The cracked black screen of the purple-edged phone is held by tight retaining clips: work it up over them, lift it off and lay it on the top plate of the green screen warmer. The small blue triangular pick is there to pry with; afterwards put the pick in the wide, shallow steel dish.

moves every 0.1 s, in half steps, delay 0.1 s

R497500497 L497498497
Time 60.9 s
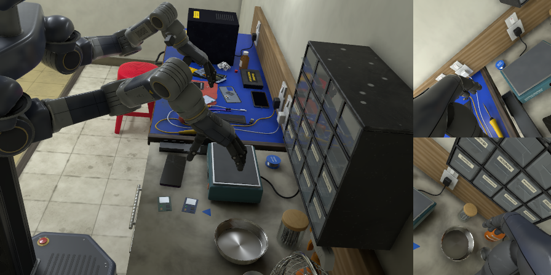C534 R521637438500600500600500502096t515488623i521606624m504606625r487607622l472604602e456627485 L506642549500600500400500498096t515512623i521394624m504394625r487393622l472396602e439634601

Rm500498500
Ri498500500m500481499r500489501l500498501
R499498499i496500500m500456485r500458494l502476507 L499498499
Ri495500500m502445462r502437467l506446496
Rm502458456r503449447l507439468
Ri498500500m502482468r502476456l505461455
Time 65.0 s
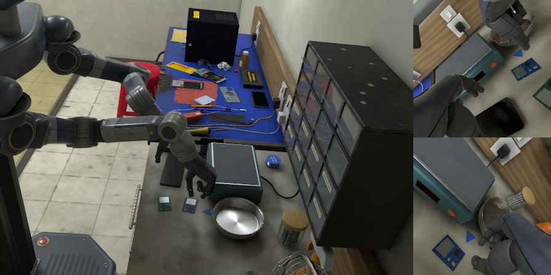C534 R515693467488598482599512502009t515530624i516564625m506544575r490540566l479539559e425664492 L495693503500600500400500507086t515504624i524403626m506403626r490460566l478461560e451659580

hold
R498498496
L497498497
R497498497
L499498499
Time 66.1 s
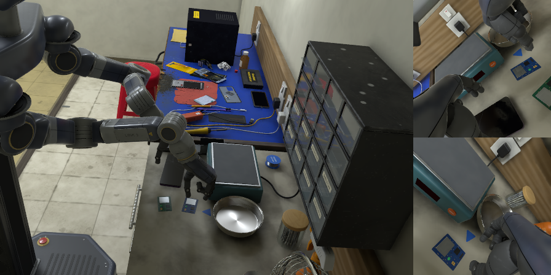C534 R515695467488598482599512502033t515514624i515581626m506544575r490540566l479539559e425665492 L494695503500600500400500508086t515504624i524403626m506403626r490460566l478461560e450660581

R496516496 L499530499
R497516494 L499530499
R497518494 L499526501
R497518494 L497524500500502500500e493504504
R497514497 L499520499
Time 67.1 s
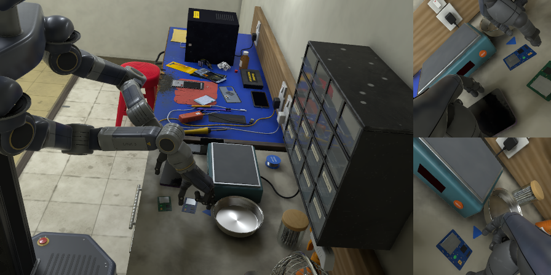C534 R514702466488598482599512502047t515504624i515589625m506544575r490540566l479539559e423669490 L495706504500600500400500509086t515504624i524403626m506403626r490460566l478461560e446664582

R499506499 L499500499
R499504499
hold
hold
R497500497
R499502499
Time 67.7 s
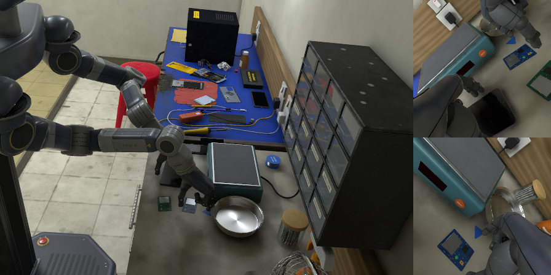C534 R514704466488598483599512502047t515504624i515589625m506544575r490540566l479539559e422670489 L495706504500600500400500509086t515504624i524403626m506403626r490460566l478461560e446664582

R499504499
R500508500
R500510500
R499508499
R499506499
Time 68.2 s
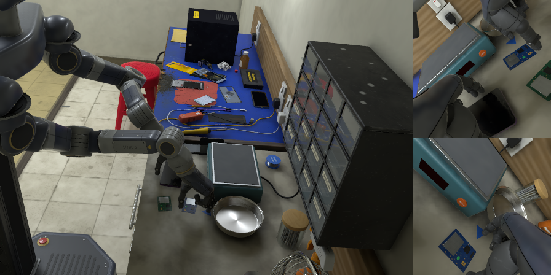C534 R515706466488598482599512502047t515504624i515589625m506544575r490540566l479539559e422671489 L495706504500600500400500509086t515504624i524403626m506403626r490460566l478461560e446664582

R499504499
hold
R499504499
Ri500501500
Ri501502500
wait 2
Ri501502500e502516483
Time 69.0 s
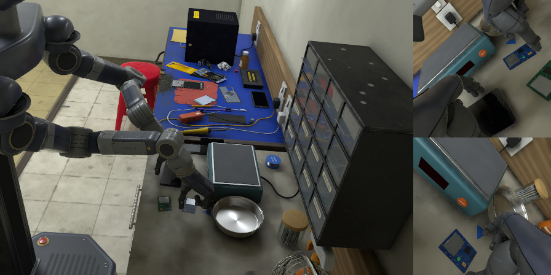C534 R515706466489598483599511502046t515504624i515588625m506544575r490540566l479539559e422671488 L494706504500600500400500509086t515504624i524403626m506403626r490460566l478461560e446664582

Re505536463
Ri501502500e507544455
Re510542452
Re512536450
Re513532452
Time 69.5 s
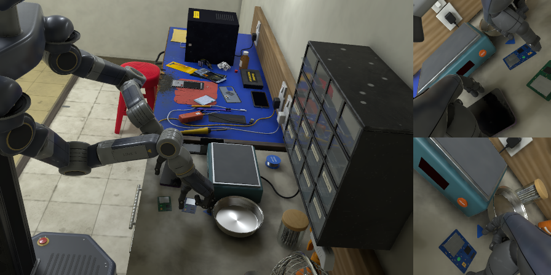C534 R515706466489598482599511502047t515504624i515590625m506544575r490540566l479539559e423682477 L495706504500600500400500509086t515504624i524403626m506403626r490460566l478461560e446664582

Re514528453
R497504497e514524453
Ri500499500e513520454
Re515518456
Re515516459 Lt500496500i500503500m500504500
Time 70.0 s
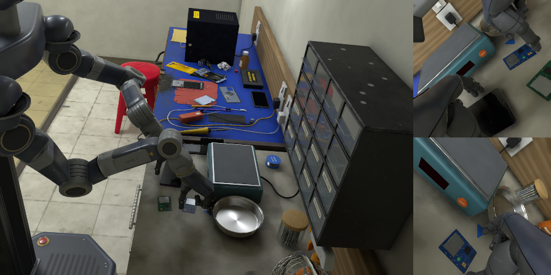C534 R515706466489598482599511502047t515504624i515590625m506544575r490540566l479539559e427688465 L495706504500600500400500509086t515504624i524403626m506403626r490460566l478461560e446664582

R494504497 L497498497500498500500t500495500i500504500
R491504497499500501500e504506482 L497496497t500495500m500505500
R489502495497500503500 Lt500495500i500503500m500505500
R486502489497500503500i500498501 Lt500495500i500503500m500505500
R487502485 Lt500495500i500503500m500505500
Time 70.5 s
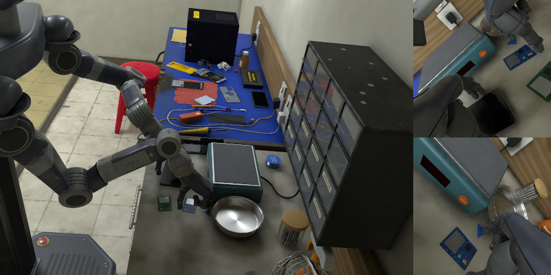C534 R513706465489598481599511502048t515504624i515591625m506544575r490540566l479539559e427690460 L494706503500600500400500508072t515496624i523408626m506410626r490460566l478461560e447664581

R490504482497500500500 Lt500496500i500503500m500505500
R491504480i500498500 Lt500496500i500503500m500505500
R491504480497500503500i500498500 Lt500496500i500503500m500505500
R487504482497500503500 Lt500496500i500503500m500499500
R484504485497500503500 Lt500496500i500504500m500499500
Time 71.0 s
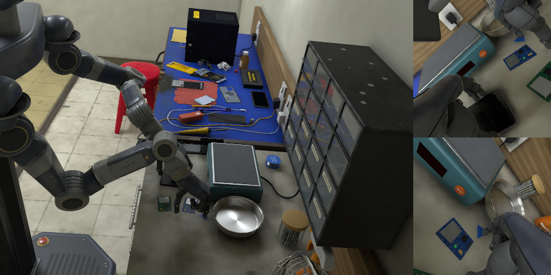C534 R511706461490597479599511502047t515504624i514589626m506544575r490540566l479539559e425692458 L494706503500600500400500508062t515491624i523413626m506415626r490460566l478461560e447664581

R483502486i501498500 Lt500496500
R481502488 Lt500496500i500504500
R481504488501500501500 L497500500t500496500i500499500
R480502489504500501500 L494500500t500496500
R479502488i501499500 L487500499501508499500t500496500
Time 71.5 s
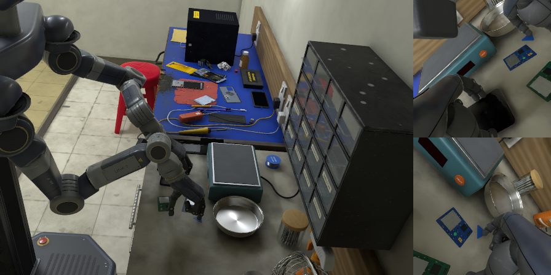C534 R507706458490597480599511502046t515504624i515588625m506544575r490540566l479539559e422693455 L494706503500600500400500508058t515487624i523414626m506413626r490460566l478461560e446664581

R477502486504500501500 L479500499501516499500t500496500
R473502488506502503500 L473502499500520500500t500496500i500499500
R466502489506502503500i500500501 L469502501499522501500
R463502492507500501500 L469502501500524500500t499497500m500501500e482486527
R464504494507500501500i500499500 L469502501500524500500m500501500
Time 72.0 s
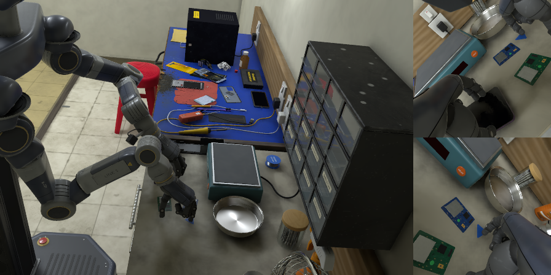C534 R500706456490598485599511502047t515504624i515590626m506544575r490540566l479539559e416696451 L487706504501600500404501526055t516482624i523413626m506412626r490460566l478461560e442662587

R465504497509502503500 L469502501500524500500t499497500i500499500
R463504495509502503500 L470502502500524500500t500497500m501500500
R463502495509500503500 L475502501501518501500
R463502495507500504500 L483502500501512501500t500497500i500499500
R465502497509502503500 L490502499499508501500m500501500
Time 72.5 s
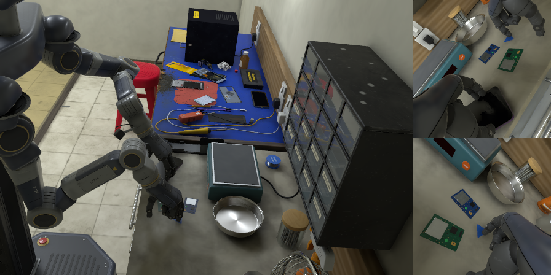C534 R490706455489599493599511502047t515504624i515589625m506544575r490540566l479539559e409698445 L481706504501600500410501543054t515480625i523412626m507410626r490460566l478461560e438659592

R465502497509502503500 Lt500497500
R463502495509500503500 Li500499500m500501500
R463504495507500501500 Lm500500499
R465504497 Lt500497500
R466502498502502504500 Li500499500
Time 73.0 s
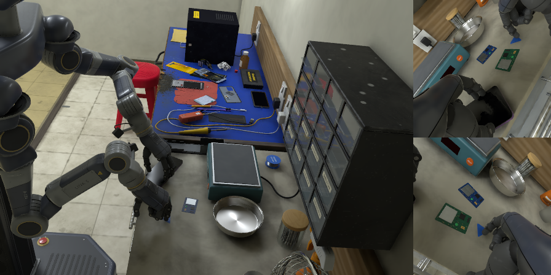C534 R481706455490599499599510502047t515504624i515590625m506544575r490540566l479539559e402699437 L480706504500600499410501544054t515478625i523411626m506409625r490460566l478461560e438659593

R465502499502504504500 Lm500501501
R463502501500506503500 Lt501497500i500499500
R462504502499510501500 Lt501497499i500501500m500503500
R465504502499514501500 Lt501487497i500506500m500508500r500500498l501500498
R465502502500514503500 Lt502478494i499511500m500513499r500500497
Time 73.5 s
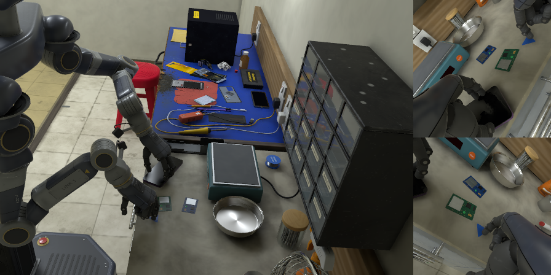C534 R472706455489599500599511494047t515504624i515590625m506544575r490540566l479539559e396699430 L480706504500600499410501545053t515478624i523411626m506409625r490460565l479461559e438659593

R463502504500512503500 Lt503475493i499512500m500514499l501500497
R465504505501512501500 Lr500500497
R466504504501514501500i500498501 Lr500500497l501500497
R472502501500512503500
R480502500 Lr500500497l500499498
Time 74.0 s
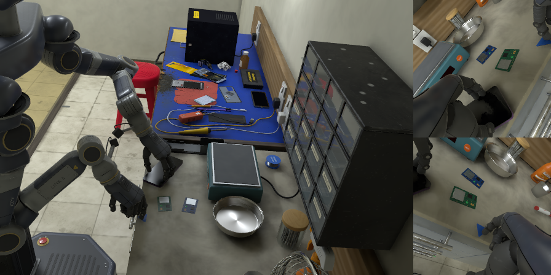C534 R464706457489599503598511483047t515504624i515590626m506544575r490540566l479539559e392698423 L480706504500600499410501544053t515478625i523412626m506409625r490460561l479461555e438659593

R489504500500502503500i500497500 Ll500500498
R494504500499502501500
Lr500499498l500499498
R497504500500500503500
hold
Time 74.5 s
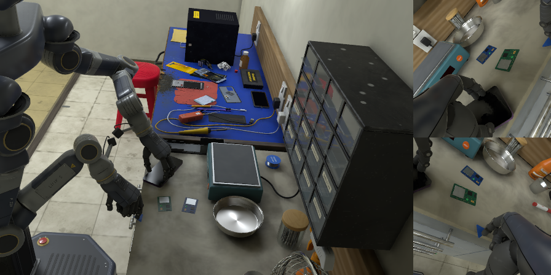C534 R463706457489599502598511481046t515504624i515588626m506544575r490540566l479539559e392698422 L480706504500600499410501544053t515478625i523412626m506409625r490459558l479460552e438659593

Lr500499499l500499499
Ri501500500
R497504500
R494502500i500501500 Lr499499499
R494496500
R496490499
R499490499
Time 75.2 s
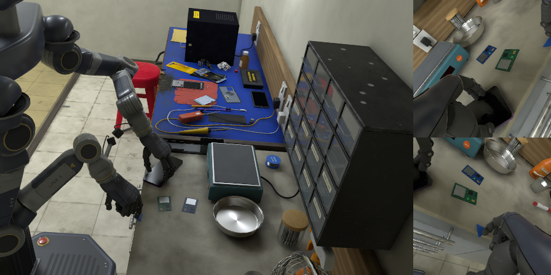C534 R462705457488599502598512481047t515504624i515589626m506544575r490540566l479539559e392698423 L480706504500600499410501544053t515478625i523412626m506409625r490458556l478459551e438659593

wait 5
R500500500
hold
hold
hold
R499494501500502500500t500509500i500492500
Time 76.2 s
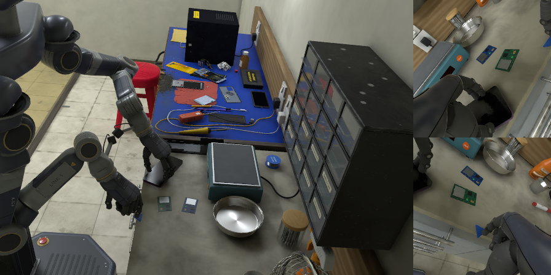C534 R462705457488599502597512481047t515504624i515589626m506544575r490540566l479539559e393698424 L480706504500600499410501544053t515478625i523412626m506409625r490458556l478459551e438659593

R500490500500506500500t500512500i500489500
R500490497503524503500t500512500i500489500
R501490496507542504500t500510500i500489500
R501492496506536503500t500509500i500488500
R500498497503520503500t500508500i500488500
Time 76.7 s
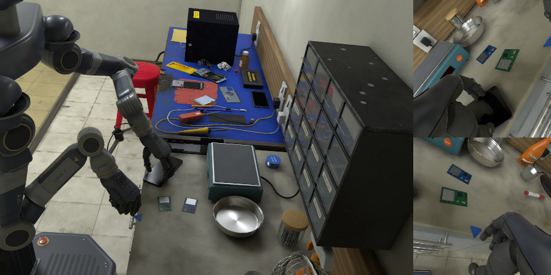C534 R463702457487599509590515460023t515520624i515572626m506544574r490540566l479539559e397699430 L480706504500600499410501544053t515478625i523412626m506409625r490458556l478459551e438659593

R499500499500514503500t500509500i500494500
R499500499501512501500t500501500i500496499
R499498499501512501500t501509498i502488497m500500498r500500498l500500499
R500498497501512501500t500501500i500498500m500500499r500500499l501500500
R501500499501512501500t501509498i501492498m500500499r500500499l500500499
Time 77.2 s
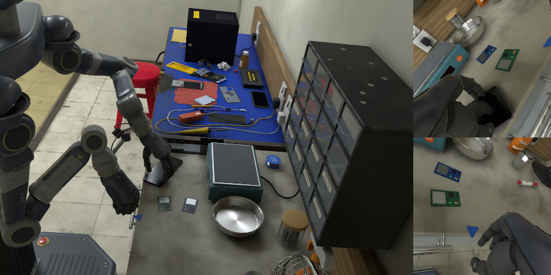C534 R463702456487598512584517449006t515530623i516559624m506544573r490540565l479539559e399699432 L480706504500600499410501544053t515478625i523412626m506409625r490458556l478459551e438659593

R501498499503512500500t500499501i499505501m500500501r500500501l500500501e499500521
R501496499501512499500e494500533
R497498500501514501500e487498540
R496502499502516504500e485496541
R497502497501514501500e487496537
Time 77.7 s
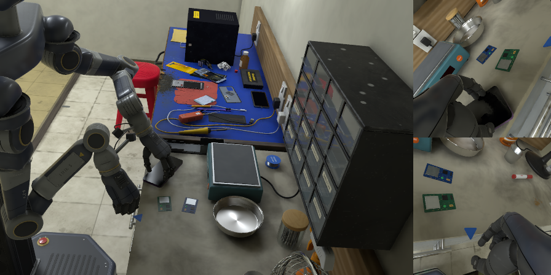C534 R463702456487598515577519440009t515529624i516563625m506544574r490540566l478539560e397699440 L480706504500600499410501544053t515478625i523412626m506409625r490458556l478459551e438659593

R500498494503532503500e485490568
R500498494507558507500e486474613
R501498496512574508500e489456639
R503496494510576507500e493436649
R501496493510576507500e502416646
